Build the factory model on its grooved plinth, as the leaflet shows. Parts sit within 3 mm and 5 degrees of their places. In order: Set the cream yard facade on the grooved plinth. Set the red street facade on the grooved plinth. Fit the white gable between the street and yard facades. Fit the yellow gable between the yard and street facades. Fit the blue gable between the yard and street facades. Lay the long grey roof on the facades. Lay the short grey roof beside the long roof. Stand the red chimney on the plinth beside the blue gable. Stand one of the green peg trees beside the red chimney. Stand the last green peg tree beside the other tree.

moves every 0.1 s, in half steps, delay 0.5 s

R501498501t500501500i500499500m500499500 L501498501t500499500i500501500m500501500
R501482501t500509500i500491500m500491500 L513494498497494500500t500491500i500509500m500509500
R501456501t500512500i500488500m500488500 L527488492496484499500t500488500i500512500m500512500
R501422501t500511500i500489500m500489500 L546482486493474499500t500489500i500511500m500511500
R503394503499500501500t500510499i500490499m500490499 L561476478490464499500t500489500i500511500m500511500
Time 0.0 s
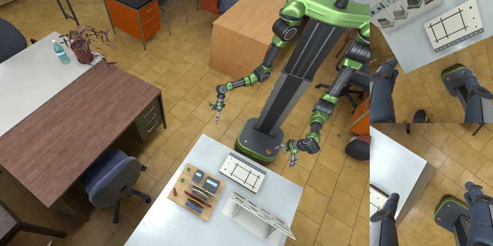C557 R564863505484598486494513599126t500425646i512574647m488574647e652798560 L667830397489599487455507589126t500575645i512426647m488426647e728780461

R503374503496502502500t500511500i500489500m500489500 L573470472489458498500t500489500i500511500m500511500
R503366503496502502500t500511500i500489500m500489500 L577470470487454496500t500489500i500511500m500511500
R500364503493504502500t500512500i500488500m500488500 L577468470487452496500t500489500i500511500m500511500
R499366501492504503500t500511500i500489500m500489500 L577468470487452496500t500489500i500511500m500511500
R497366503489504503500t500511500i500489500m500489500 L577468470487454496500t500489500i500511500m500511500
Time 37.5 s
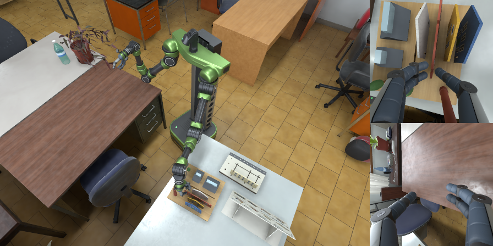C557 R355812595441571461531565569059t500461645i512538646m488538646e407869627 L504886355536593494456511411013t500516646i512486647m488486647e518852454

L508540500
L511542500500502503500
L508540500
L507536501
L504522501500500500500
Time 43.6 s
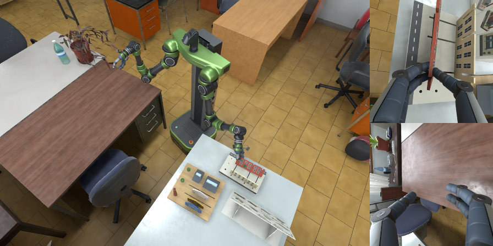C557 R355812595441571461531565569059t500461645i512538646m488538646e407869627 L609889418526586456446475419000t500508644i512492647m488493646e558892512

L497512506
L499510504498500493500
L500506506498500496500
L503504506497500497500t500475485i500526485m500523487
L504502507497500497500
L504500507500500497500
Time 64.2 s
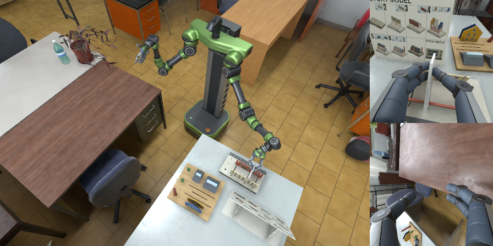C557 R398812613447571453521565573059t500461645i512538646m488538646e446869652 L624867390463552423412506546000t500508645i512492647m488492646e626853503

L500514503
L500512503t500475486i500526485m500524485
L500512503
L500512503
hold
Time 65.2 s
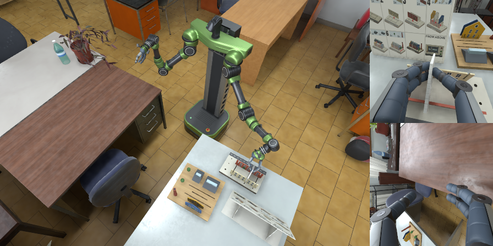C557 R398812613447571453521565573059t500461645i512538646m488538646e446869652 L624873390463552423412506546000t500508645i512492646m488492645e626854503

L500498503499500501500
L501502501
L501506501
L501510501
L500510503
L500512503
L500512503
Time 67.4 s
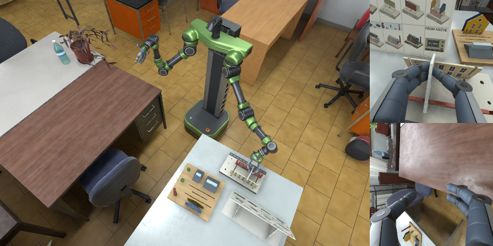C557 R398812613447571453521565573059t500461645i512538646m488538646e446869652 L624883390463551423412506546000t500508645i512492646m488492646e625855504

L500500503
hold
hold
Lt500483491i500517491m500516491
Lt500496498i500504498m500504498
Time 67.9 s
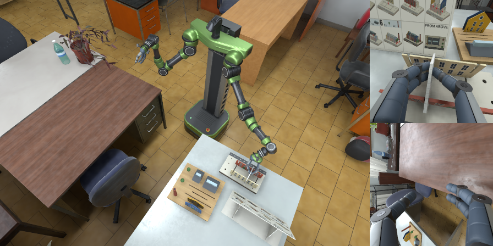C557 R398812613447571453521565573059t500461645i512538646m488538646e446869652 L624886390463551423412506546000t500508645i512492646m488492645e625855504

Lt500501500i500499500m500499500
Lt500502500i500498500m500498500
Lt500503500i500497500m500497500
Lt500505500i500495500m500495500
Lt500508500i500493500m500493500
Lt500506500i500495500m500496501
Lm500498501
hold
L502492504m500499500
L503474508
L506450514
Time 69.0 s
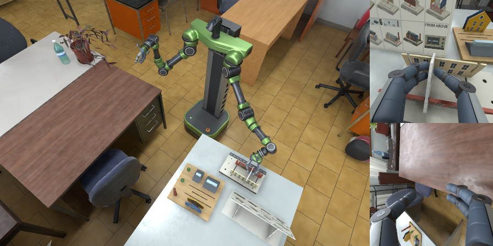C557 R398812613447571453521565573059t500461645i512538646m488538646e446869652 L624886390463551423412506546012t500515645i512486647m488486646e625855504

L508424515
L506412514
L503414508
L502428504
L500454503
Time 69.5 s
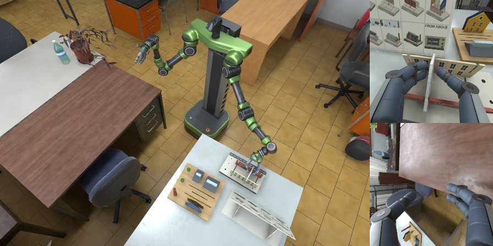C557 R398812613447571453521565573059t500461645i512538646m488538646e446869652 L624883391463551423412506546018t500518645i512483647m488483647e625856505

hold
hold
hold
hold
B501500499
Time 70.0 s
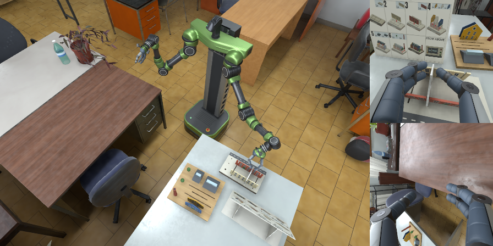C557 R398812613447571453521565573059t500461645i512538646m488538646e446869652 L625868392463551423412506546018t500518645i512483647m488483647e626855504

B507500497
B518501492
B529501487
B539501482
B547501479
B553502476
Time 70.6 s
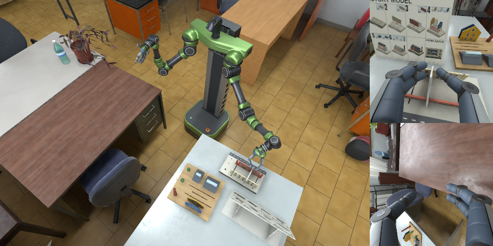C557 R398812613447571453522565573059t500461645i512538646m488538646e446869652 L624866392463551423412506547018t500518645i512483647m488483647e626854504

B555502475
B556501474
B555501475
B551501476
B545501479
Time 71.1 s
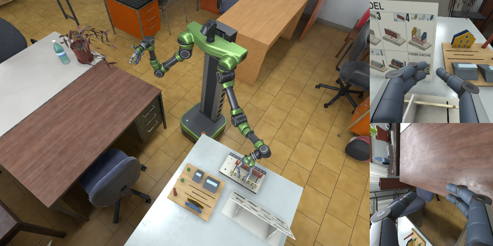C557 R385812608444571456526565572059t500461645i512538646m488538646e436869645 L597867374458551425415506552018t500518645i512483647m488483647e608854488

B538501482
B529501487
B518500492
B507500497
hold
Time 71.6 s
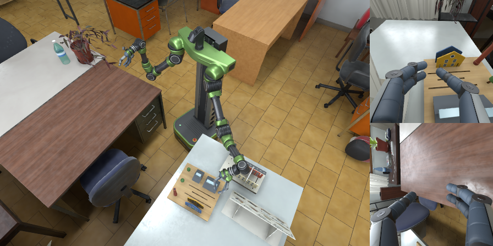C557 R364812603440571462533565569059t500461645i512538646m488538646e419869635 L553867349451552430420506560018t500518645i512483647m488483647e575854462

hold
hold
hold
hold
hold
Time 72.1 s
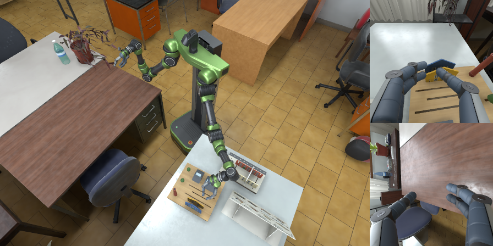C557 R356812602439571464535565568059t500461645i512538646m488538646e411869632 L537866342449551431422506562018t500518645i512483647m488483647e560855452

hold
hold
hold
hold
L494500503499492501500t500504500i500495500m500496500
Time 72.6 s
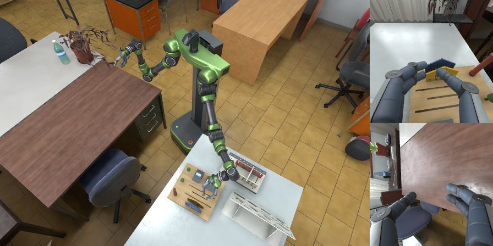C557 R356812602439571464535565568059t500461645i512538646m488538646e411869631 L536867342449551431422506562018t500518645i512483647m488483647e560854451

L490502505500482503500t500506500i500494500m500495500
L483506506499470504500
L480508506500460506500
L475510507499456507500
L475508507499454507500
L475508507499454507500
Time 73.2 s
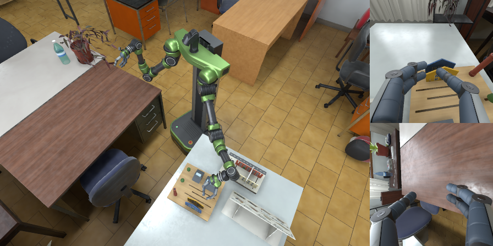C557 R356812602439571464535565568059t500461645i512538646m488538646e411869631 L536867342450551430421506561022t500520645i512481647m488481647e559857453

L476508508499454507500
L475510507497454509500
L476510505496454507500
L476508505497454506500
L476508505499454507500
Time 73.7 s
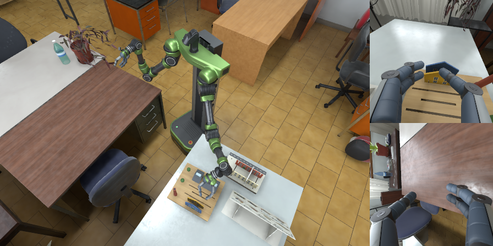C557 R356812602439571464535565568059t500461645i512538646m488538646e411869631 L532869342470550418407502536029t500524645i512477647m488478647e551870463

L476508505499454507500
L476510505499454507500
L475508504497454506500
L475508504497454506500
L475508504497454506500
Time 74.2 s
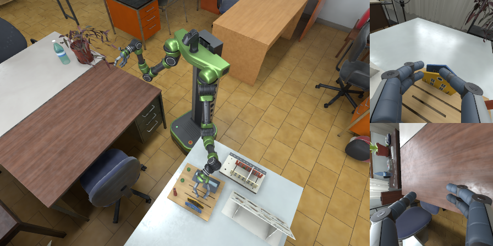C557 R356812602439571464535565568059t500461645i512538646m488538646e411869631 L528871343494548413400498506029t500524645i512477647m488478647e545876471

L475510504499454507500
L476510502499454507500
L476508502499454507500
L476508502499454507500
L476508502497454506500
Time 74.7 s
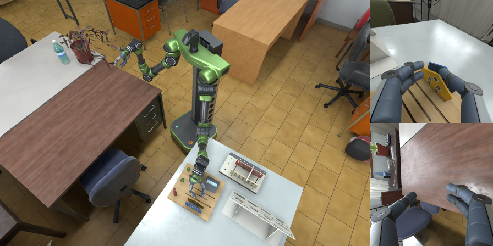C557 R356812602439571464535565568059t500461645i512538646m488538646e411869631 L523873343523548415405493470029t500524645i512477647m488478647e535880476

L476508502497454506500
L477506501497456506500
L480506501497462506500
L486502501497470506500
L493500502
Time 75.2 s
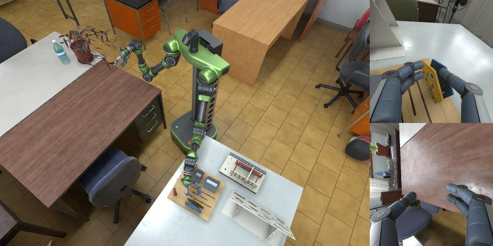C557 R356812602439571464535565568059t500461645i512538646m488538646e411869631 L519876344545550426419489443029t500524645i512477647m488478647e528878474

hold
hold
L501498501500498500500
hold
hold
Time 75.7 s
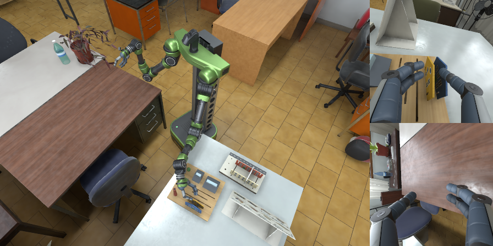C557 R356812602439571464535565568059t500461645i512538646m488538646e411869631 L514878344563551441439485422029t500524645i512477647m488478647e520873469

L501500501
L504506498
L511516494
L517528488
L521534487
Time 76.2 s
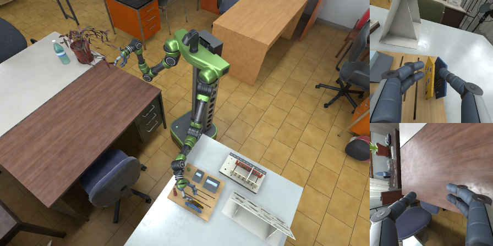C557 R356812602439571464535565568059t500461645i512538646m488538646e411869631 L514878344565551443442484420029t500524645i512477647m488478647e519871469

L519534488
L514532491
L510526495
hold
hold
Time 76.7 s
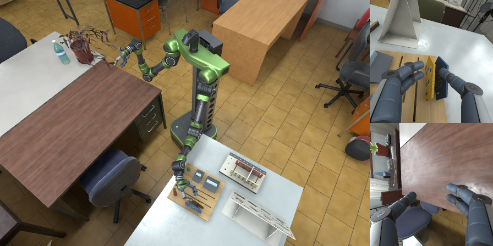C557 R356812602439571464535565568059t500461645i512538646m488538646e411869631 L515881343565551443442484420029t500524645i512477647m488478647e520871468

hold
hold
hold
hold
hold
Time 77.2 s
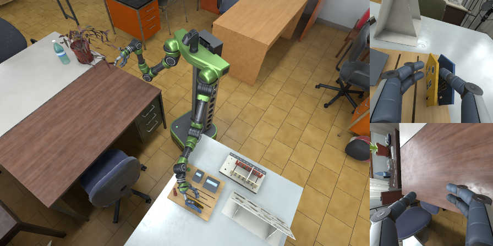C557 R356812602439571464535565568059t500461645i512538646m488538646e411869631 L518886341565551443442484420029t500524645i512477647m488478647e521871468

L501498499
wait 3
Lt500496500i500505500m500504500
Li500506500m500505500
Lt500496500m500505500
Lt500496500i500506500m500505500
Lt500496500i500506500m500505500
Lt500496500i500506500m500505500
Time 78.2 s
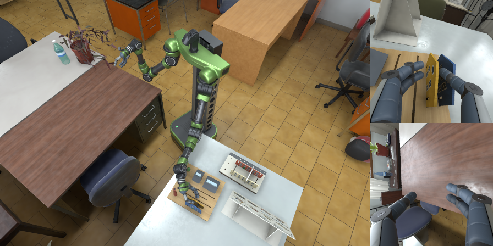C557 R356812602439571464535565568059t500461645i512538646m488538646e411869631 L518886341565551443442484420029t500524645i512477647m488478647e521871468

Lt500496501i500506500m500505500
Lt500496501i500506500m500505500
Lt500495500i500506500m500505500
Lt500494500i500506500m500506500
L501496501m500506500
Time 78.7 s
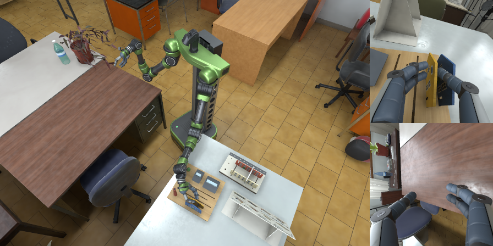C557 R356812602439571464535565568059t500461645i512538646m488538646e411869631 L518886341565551443442484420013t500517645i512487647m488486647e521871468

L501484501t500489494i500509495m500508496
L504466501t500478487i500518490m500516491
L517446502500498503500t500470480i500524485m500522486
L531432505500494508500t500471482m500521488
L546428512502488518500i500525486m500522488
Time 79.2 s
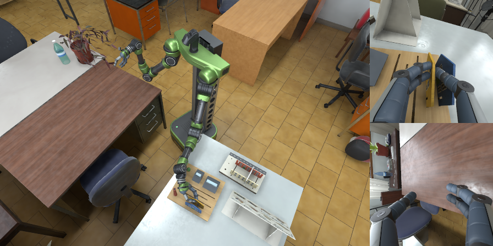C557 R356812602439571464535565568059t500461645i512538646m488538646e411869631 L518886341565551443442484420003t500512647i512493648m488492648e521871468

L550424517507482525500t500474484m500523487
L539408514509484525500
L521388506506490520500
L508374500
L501368499501500501500
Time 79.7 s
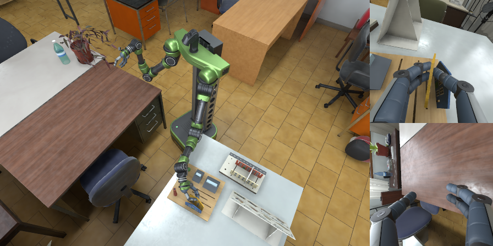C557 R356812602439571464535565568059t500461645i512538646m488538646e411869631 L522876342564554445445482418000t500509644i512494647m488493646e522870466

L500364497500502494500
L499366499498502490500
L496366499497504489500
L490368499497506486500
L481370496495508485500
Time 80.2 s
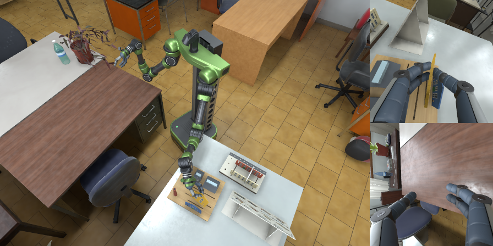C557 R356812602439571464535565568059t500461645i512538646m488538646e411869631 L526857343560564452454479414000t500509644i512494647m488493646e522865460

L473378497494510483500
L465406497494512486500
L460436496497510489500t500475485i500526485
L469468498498508493500
hold
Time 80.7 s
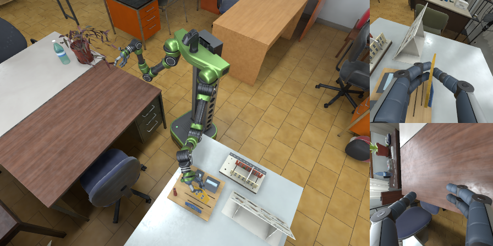C557 R356812602439571464535565568059t500461645i512538646m488538646e411869631 L525827342564557449449482416000t500509644i512494647m488493646e518851450

hold
L501496501
hold
hold
B497501501
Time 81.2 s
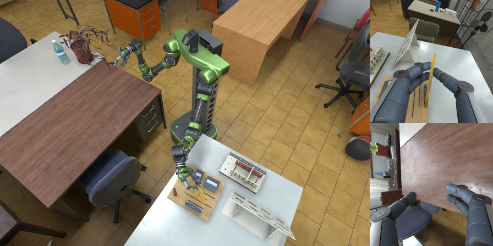C557 R356812602439571464535565568059t500461645i512538646m488538646e411869631 L518814341565551443442484420000t500509644i512494647m488493646e514845448

B489502503
B477504505
B465506508
B455508511
B447509513
B441509514
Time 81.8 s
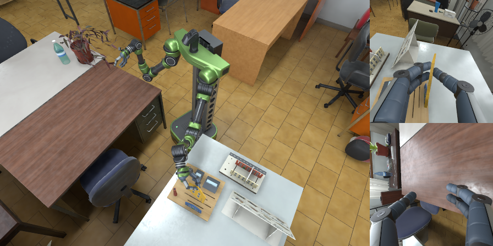C557 R357813602439571464535565568059t500461645i512538646m488538646e412869632 L519814341565551443442484420000t500509644i512494647m488493646e516845449

B438510515
B437510515
Lt500475486i500526484m500524486 B438510515
B442510514
B448509513
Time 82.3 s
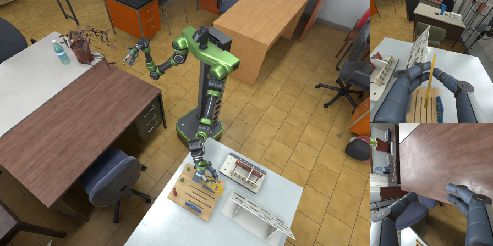C557 R380812608441571461532565569059t500461645i512538646m488538646e433869640 L554813354567551446446484417000t500509644i512494647m488493646e544845461

B455508511
B465506508
B476504505
B488502503
hold
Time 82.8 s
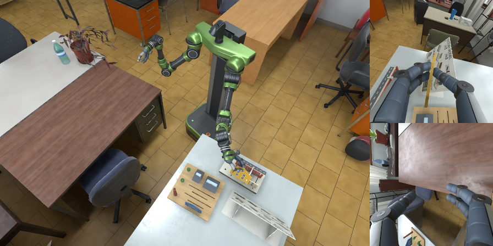C557 R406812616443570458528565571059t500461645i512538646m488538646e454869648 L592813371570551450450484415000t500509644i512494647m488493646e574845475

hold
hold
hold
hold
hold
